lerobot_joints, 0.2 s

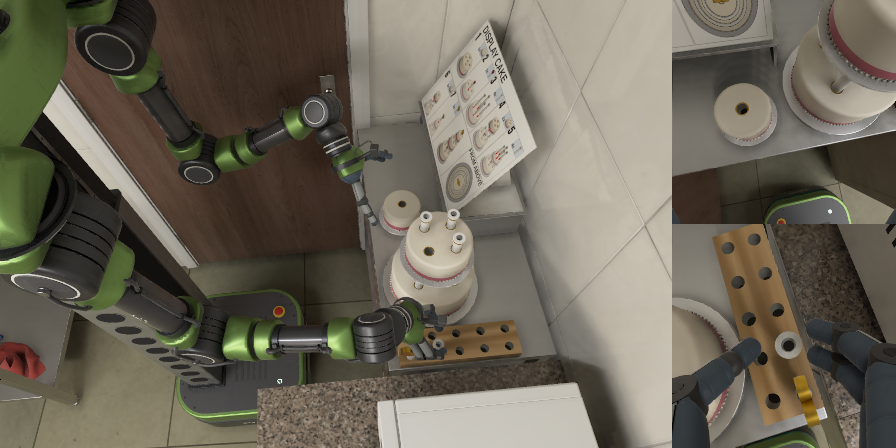R joints 9 5 100 40 -72 80, 628 -247 134, 56 -13 -82, -23 -97 0, 35, tips 0 -27 145, 12 25 147, -12 25 146. L joints -3 -1 121 47 -90 76, 549 95 230, 62 -17 -77, -26 -97 0, 126, tips 0 93 133, 12 -92 135, -12 -92 134. Torso joints 755. Base. Camera 463 -544 1164, -3 51 -86, 99 -7 -8
{"right_j1.pos": 9.1, "right_j2.pos": 5.0, "right_j3.pos": 100.1, "right_j4.pos": 39.8, "right_j5.pos": -72.3, "right_j6.pos": 80.0, "right_grip.pos": 28, "right_thumb_x.pos": 0.0, "right_thumb_y.pos": -26.6, "right_thumb_z.pos": 145.3, "right_index_x.pos": 11.5, "right_index_y.pos": 25.4, "right_index_z.pos": 147.1, "right_middle_x.pos": -11.5, "right_middle_y.pos": 25.2, "right_middle_z.pos": 146.5, "left_j1.pos": -3.3, "left_j2.pos": -0.9, "left_j3.pos": 121.3, "left_j4.pos": 47.0, "left_j5.pos": -89.6, "left_j6.pos": 76.4, "left_grip.pos": 100, "left_thumb_x.pos": 0.0, "left_thumb_y.pos": 93.1, "left_thumb_z.pos": 133.2, "left_index_x.pos": 11.5, "left_index_y.pos": -92.1, "left_index_z.pos": 134.5, "left_middle_x.pos": -11.5, "left_middle_y.pos": -92.5, "left_middle_z.pos": 134.3, "t1.pos": 754.6, "forward.pos": 0.0, "left.pos": 0.0, "turn_left.pos": 0.0}

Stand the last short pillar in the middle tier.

{"right_j1.pos": 9.2, "right_j2.pos": 4.8, "right_j3.pos": 98.8, "right_j4.pos": 40.1, "right_j5.pos": -71.3, "right_j6.pos": 79.0, "right_grip.pos": 27, "right_thumb_x.pos": 0.0, "right_thumb_y.pos": -25.6, "right_thumb_z.pos": 145.5, "right_index_x.pos": 11.5, "right_index_y.pos": 25.9, "right_index_z.pos": 147.0, "right_middle_x.pos": -11.5, "right_middle_y.pos": 25.3, "right_middle_z.pos": 146.5, "left_j1.pos": -3.3, "left_j2.pos": -0.9, "left_j3.pos": 121.3, "left_j4.pos": 47.0, "left_j5.pos": -89.6, "left_j6.pos": 76.4, "left_grip.pos": 100, "left_thumb_x.pos": 0.0, "left_thumb_y.pos": 93.2, "left_thumb_z.pos": 133.2, "left_index_x.pos": 11.5, "left_index_y.pos": -92.7, "left_index_z.pos": 133.7, "left_middle_x.pos": -11.5, "left_middle_y.pos": -92.4, "left_middle_z.pos": 134.3, "t1.pos": 754.6, "forward.pos": 0.1, "left.pos": 0.0, "turn_left.pos": 0.0}
